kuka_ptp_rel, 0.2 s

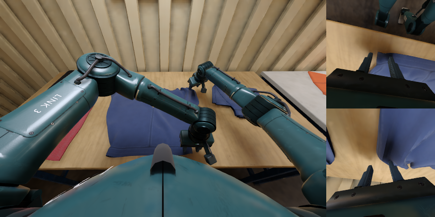R joints 67 19 -60 47 47 -63 4, 713 -210 842, 49 0 -87, -32 93 -18, 45. L joints 92 -10 -111 96 90 -68 106, 291 -120 828, 0 -1 -100, 1 100 -1, 45. Torso joints 367. Base. Head 0 48. Camera 108 0 1293, 67 0 -74, 0 -100 0

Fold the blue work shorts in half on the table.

R: PTP_REL {A1 -0.11, A2 -0.86, A3 -0.04, A4 -2.13, A5 0.07, A6 1.30, A7 -0.87}
L: PTP_REL {A1 -0.32, A2 -0.22, A3 -0.82, A4 -0.40, A5 -0.29, A6 0.73, A7 -0.08}
SET_torso({t1 -4.4})
